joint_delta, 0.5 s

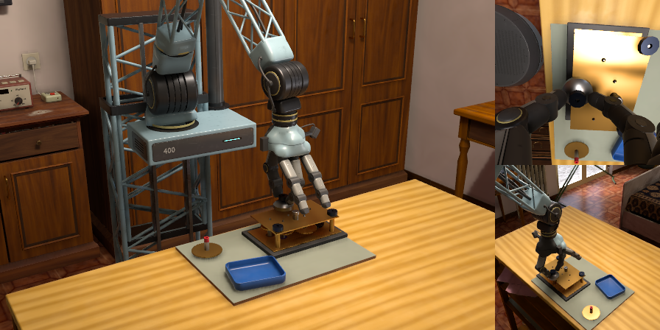R joints 2 21 12 118 -6 41 10, 605 77 104, 0 1 -100, 100 6 0, 28, tips 0 -27 176, 30 124 157, 0 25 178, -30 124 157. Torso joints 469. Camera 1799 -636 699, -83 43 -35, 46 89 -1

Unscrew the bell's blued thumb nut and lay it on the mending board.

R394495376502564496977501t500501500i500500500m500500500r500500500
